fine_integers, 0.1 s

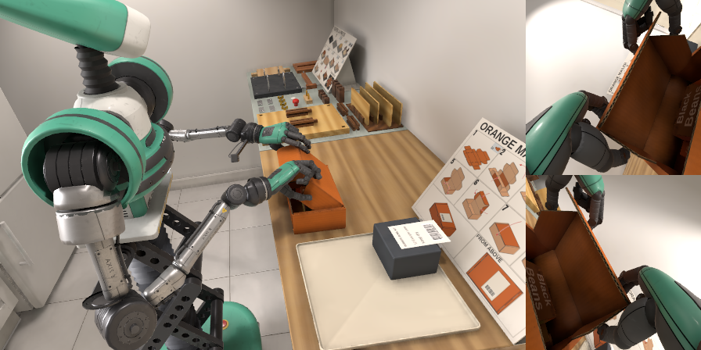R 455 -28 1025, 79 2 -61, 48 59 65, 44, tips 16 18 124, 24 78 125, 6 77 125, -10 40 66, -21 39 60. L 464 163 1026, 78 -8 -62, -44 63 -64, 43, tips 17 -19 125, 24 -77 125, 6 -76 126, -10 -40 67, -22 -39 60. Base. Camera 321 -757 1549, 1 84 -54, 99 -9 -12
45511,-2824,102548,10230,20379,5302,4420,1612,1797,12422,2369,7771,12499,626,7663,12534,-954,4048,6647,-2139,3917,5961,46359,16307,102577,-9368,20978,-5627,4331,1697,-1857,12504,2397,-7727,12546,617,-7648,12567,-968,-4006,6660,-2151,-3917,5999,0,0,0

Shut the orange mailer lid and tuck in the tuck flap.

45245,-3128,101874,9966,19936,5474,4214,1712,1876,12480,2367,7473,12590,644,7628,12529,-955,4052,6655,-2106,3921,5913,46001,16581,102014,-9126,20504,-5845,4217,1656,-1836,12492,2298,-7524,12546,615,-7653,12563,-972,-4008,6643,-2135,-3915,5999,-1,9,0
